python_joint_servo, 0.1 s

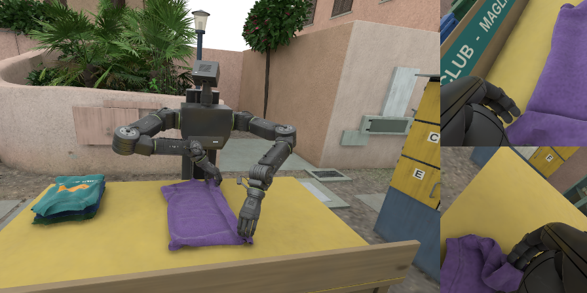R joints 85 34 -109 141 42 -51 47, 292 28 812, 0 1 -100, 26 97 1, 36, tips 13 15 104, 18 64 105, 4 63 105, -10 64 102, -23 65 92. L joints 92 28 -109 78 82 -37 20, 646 77 822, 1 -1 -100, -80 60 -2, 35, tips 13 -15 104, 17 -63 106, 4 -63 105, -11 -64 102, -23 -65 92. Torso joints 623. Base. Camera 1220 -166 1329, -92 22 -32, 21 98 7
right.servo_j([1.482, 0.587, -1.903, 2.468, 0.734, -0.887, 0.824])
right.gripper.move(0.036)
right.move_thumb(0.013, 0.015, 0.104)
right.move_index(0.018, 0.064, 0.105)
right.move_middle(0.004, 0.063, 0.105)
right.move_ring(-0.010, 0.064, 0.102)
right.move_little(-0.023, 0.065, 0.092)
left.servo_j([1.611, 0.484, -1.894, 1.356, 1.438, -0.642, 0.352])
left.gripper.move(0.035)
left.move_thumb(0.013, -0.015, 0.104)
left.move_index(0.017, -0.063, 0.106)
left.move_middle(0.004, -0.063, 0.105)
left.move_ring(-0.011, -0.064, 0.102)
left.move_little(-0.023, -0.065, 0.092)
torso.move(0.623)
base.move(0.000, 0.000, 0.000)

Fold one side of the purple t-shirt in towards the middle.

right.servo_j([1.482, 0.587, -1.904, 2.467, 0.733, -0.887, 0.824])
right.move_middle(0.003, 0.064, 0.105)
right.move_ring(-0.010, 0.063, 0.102)
left.servo_j([1.631, 0.481, -1.923, 1.394, 1.302, -0.662, 0.587])
left.move_ring(-0.011, -0.063, 0.102)
